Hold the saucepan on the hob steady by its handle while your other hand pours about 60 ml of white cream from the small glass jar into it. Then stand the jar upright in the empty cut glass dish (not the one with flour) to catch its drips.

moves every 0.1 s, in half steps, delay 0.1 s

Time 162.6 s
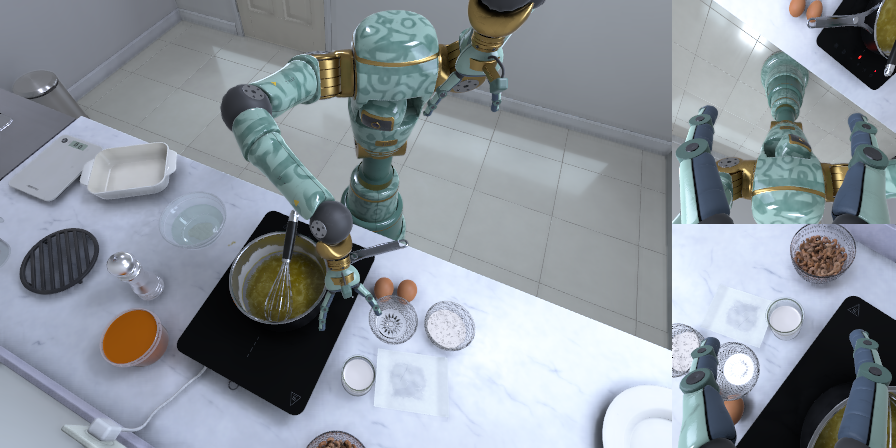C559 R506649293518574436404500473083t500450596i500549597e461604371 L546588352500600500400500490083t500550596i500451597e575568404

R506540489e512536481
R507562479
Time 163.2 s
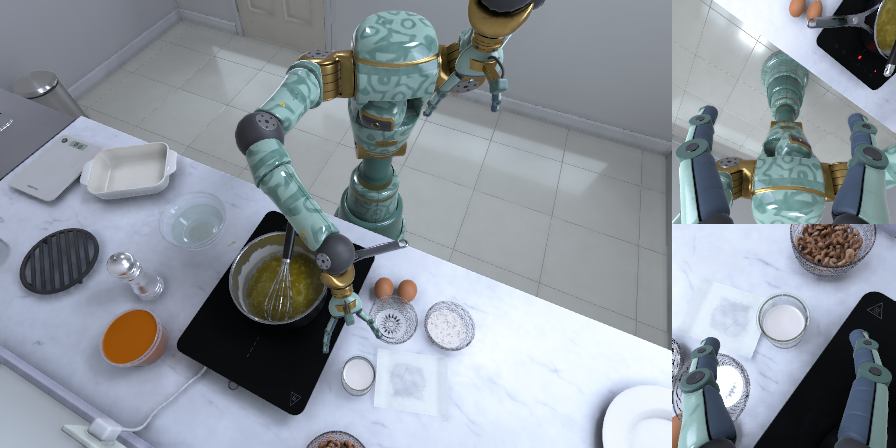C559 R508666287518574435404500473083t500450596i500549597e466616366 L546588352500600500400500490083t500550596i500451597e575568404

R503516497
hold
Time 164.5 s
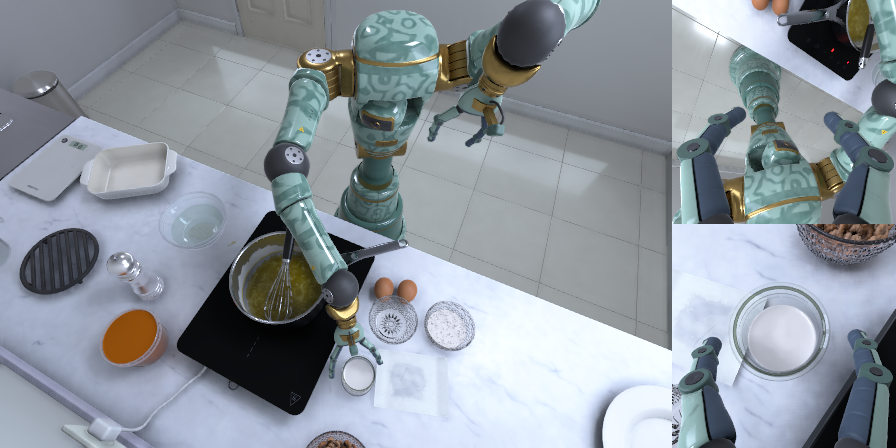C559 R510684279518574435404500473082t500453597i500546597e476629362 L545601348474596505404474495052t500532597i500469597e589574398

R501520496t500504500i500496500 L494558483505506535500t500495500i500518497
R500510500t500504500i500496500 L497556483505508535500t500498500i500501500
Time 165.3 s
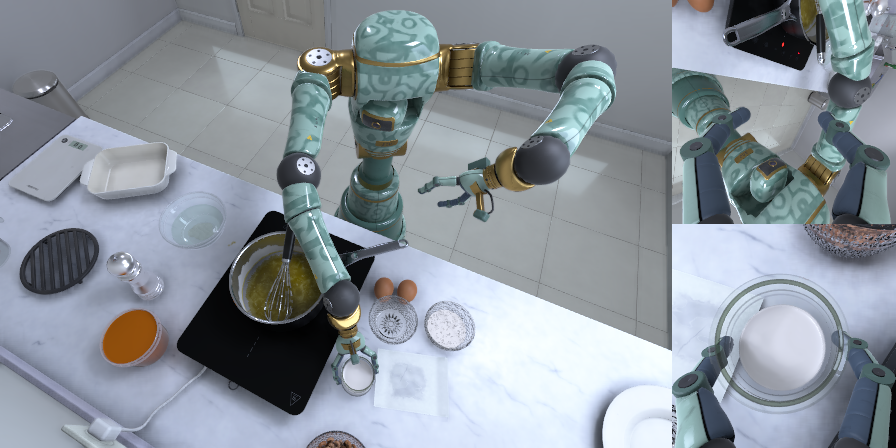C559 R510688277518574435404500473064t500462597i500536597e481636362 L542627339430569516430429500045t500529597i500472597e606596386

Ri500496500 L494558483503508534500e502564475
Ri500496500 L494558483505508535500
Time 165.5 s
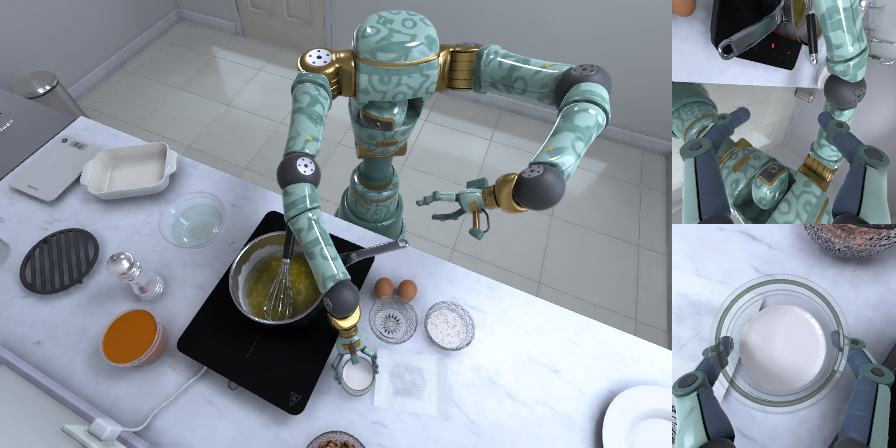C559 R510688277518574435404500473063t500460597i500534597e481636362 L541633336422559519440420500045t500529597i500472597e608603383

Ri500496500 L494558483505506535500
Ri500496500 L494558483503506534500
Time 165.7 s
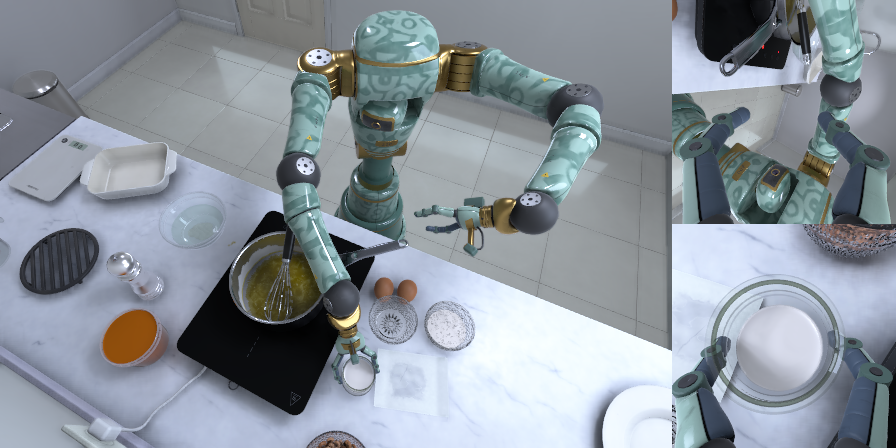C559 R510688277518574435404500473063t500458597i500532597e481635362 L541639334415548523451413500045t500529597i500472597e608611381

Ri500496500 L494558483503506534500
Rt500508500i500494499 L494558483503506534500
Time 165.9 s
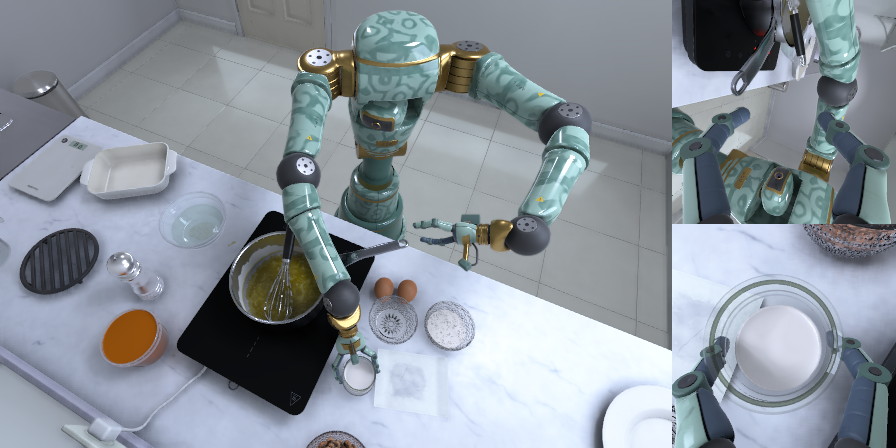C559 R510688277518574435404500473062t500458597i500531597e481635362 L540646332410536526463407500045t500529597i500472597e607619378

Rt500518500i500482497 L496550485503506531500
Rt500525498i500470492 L494540489503506525500
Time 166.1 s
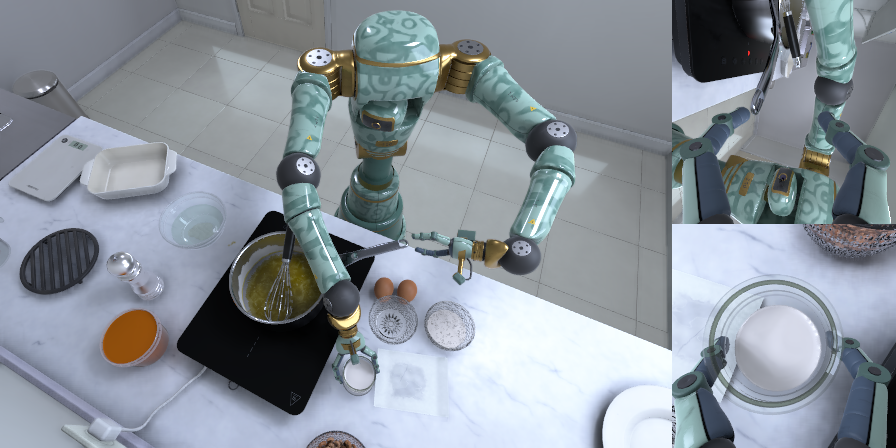C559 R510688277518574435404500473060t500460597i500531597e481635362 L539652330407524528475403499045t500529597i500472597e604628376

Rt500524498i500466490 L496528493503504517500
Rt500525497i500464488 L497518497502502510500
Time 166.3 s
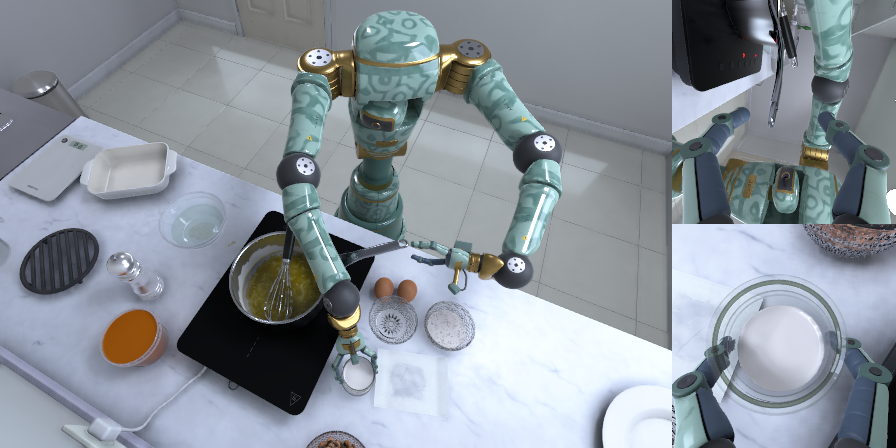C559 R510688277518574435404500473057t500463596i500531597e481635362 L539656328406515530483401498045t500529597i500472597e600634375

hold
Ri500466489 L499500504
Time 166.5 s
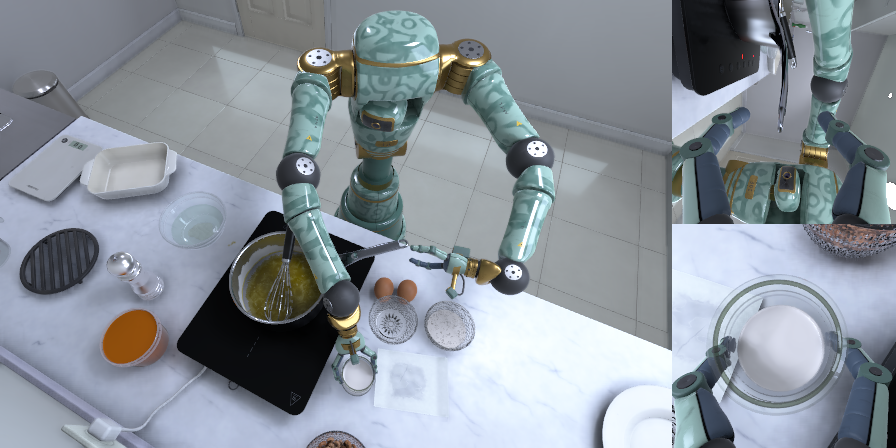C559 R510688277518574435404500473057t500463596i500531597e481635362 L539658328406512531486401497045t500529597i500472597e598637374

L500498506500500500500
hold
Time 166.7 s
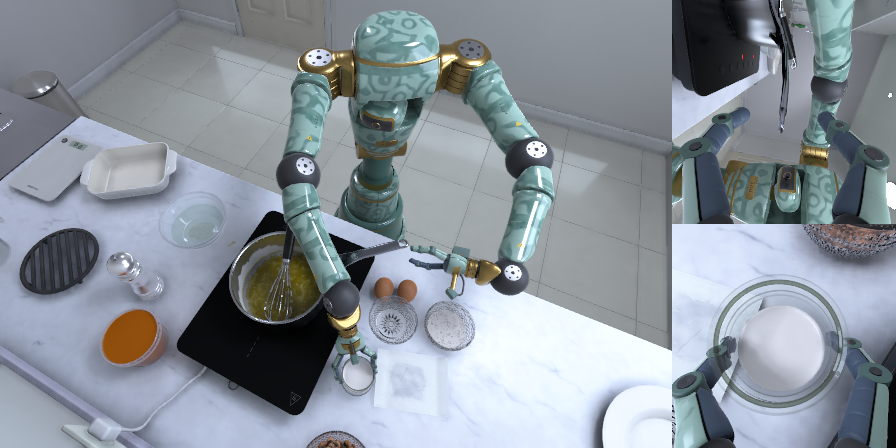C559 R510688277518574435404500473057t500463596i500531597e481635362 L538658328406512531486401497045t500529597i500472597e597637374

hold
hold
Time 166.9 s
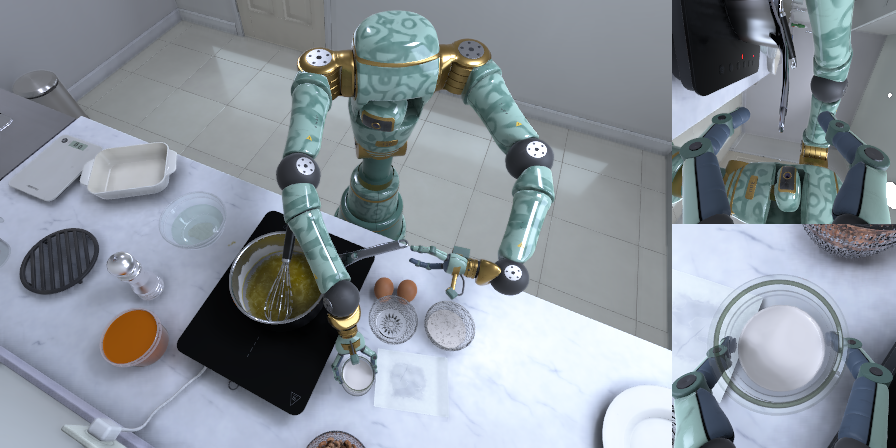C559 R510688277518574435404500473057t500463596i500531597e481635362 L539658328406512531486401497045t500529597i500472597e598637374

R500496508 L499496507
R499494510
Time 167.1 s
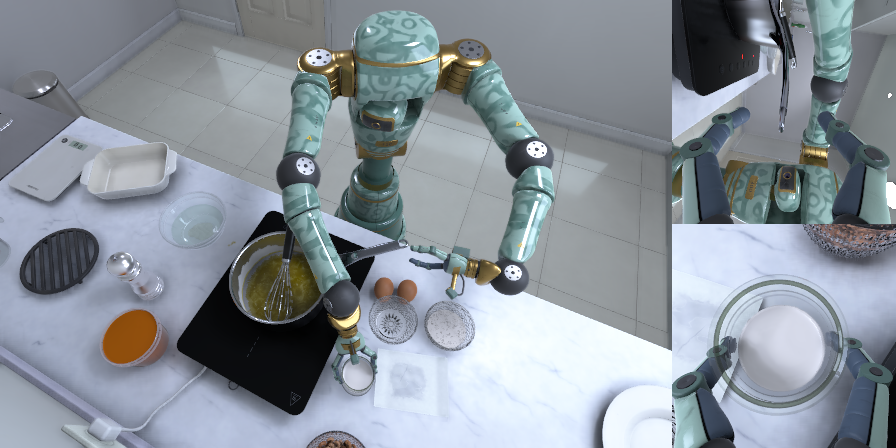C559 R510688277518574435404500473057t500463596i500531597e481635362 L539658328406512531486401497045t500529597i500472597e598637374

L500496506
hold
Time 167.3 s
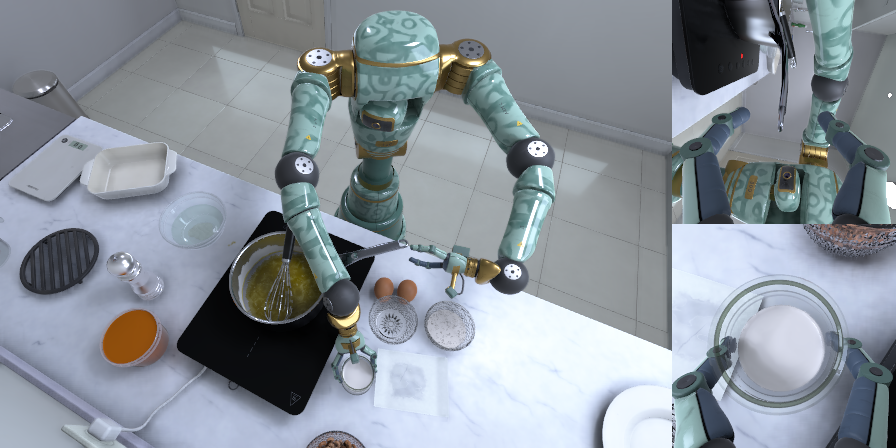C559 R510688278518574435404500473057t500463596i500531597e480635362 L538657328406512531486401497045t500529597i500472597e598637374

hold
R500486506 L493498507
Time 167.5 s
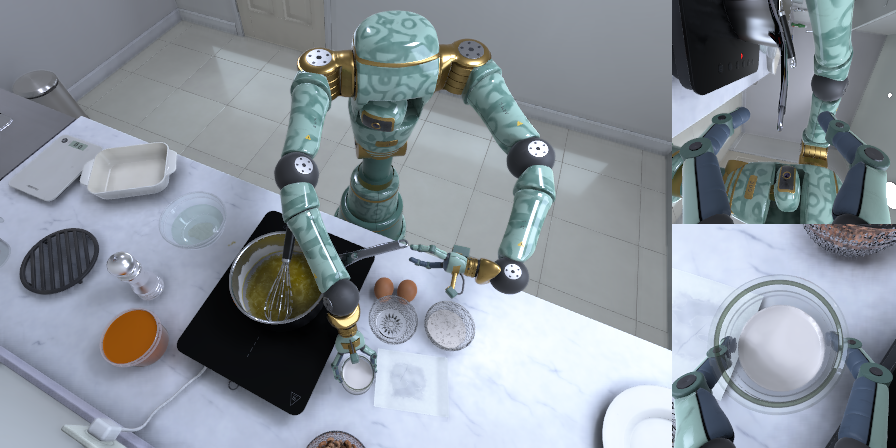C559 R510688278518574435404500473057t500463596i500531597e480635362 L538657328406512531486401497045t500529597i500472597e598637374

R500472506501500501500t500522498i500466490 L482500510
R499452507500498503500 L468502513
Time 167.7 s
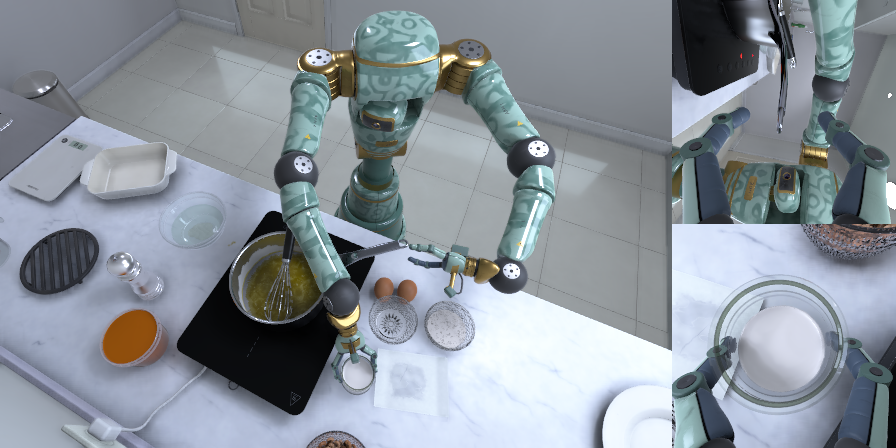C559 R510687277518574435404500473057t500463596i500531597e480634362 L537657328406512531486401497045t500529597i500472597e598637374

R500432508500494503500t500521498i500468491 L456504516t500495500i500505500
R499412510499492504500e484452502 L454504519e483500492
